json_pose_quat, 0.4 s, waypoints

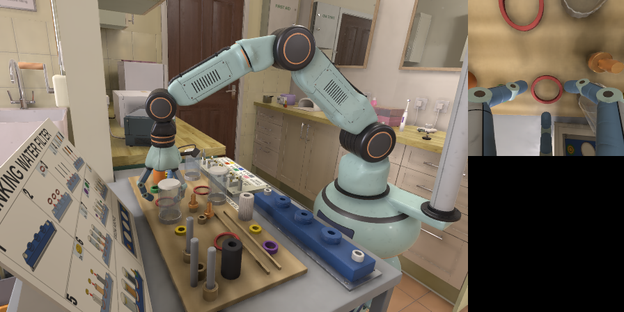R 536 -190 39, -3 -5 -100, 52 85 -6, 64, tips 0 -40 142, 34 20 142, -34 20 142. Base. Camera 719 475 382, -49 -82 -31, -87 50 6
{"arm": {"position": [0.536, -0.190, 0.039], "rotation": [0.009, -0.269, -0.963, 0.028], "gripper": 0.064, "thumb": [0.000, -0.040, 0.142], "index": [0.034, 0.020, 0.142], "middle": [-0.034, 0.020, 0.142]}, "base": [0.000, 0.000, 0.000]}

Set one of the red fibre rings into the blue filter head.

{"arm": {"position": [0.538, -0.189, 0.019], "index": [0.035, 0.020, 0.142], "middle": [-0.035, 0.020, 0.142]}}
